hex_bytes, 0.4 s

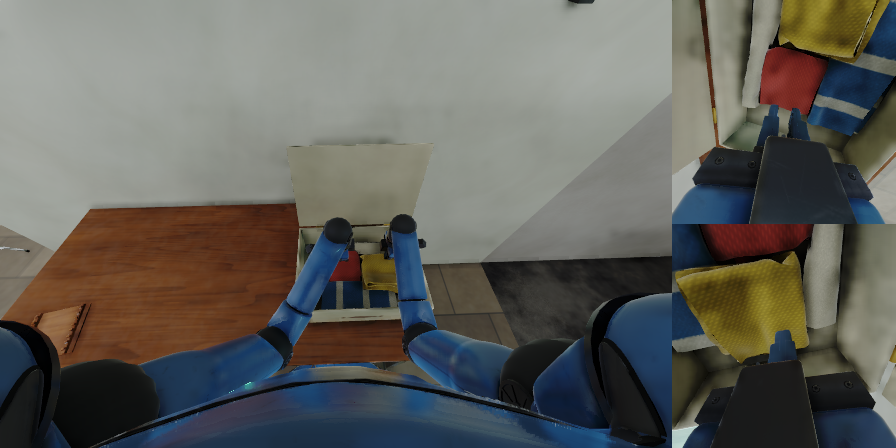R 203 776 421, -1 100 8, -4 -8 100, 0. L 17 699 389, 5 97 25, 5 24 -97, 18. Base. Camera 873, 0 80 60, 100 0 0

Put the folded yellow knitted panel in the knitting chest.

8C37C889D82E7F3804FF65B38AA67A8C276E81BC7C800800800
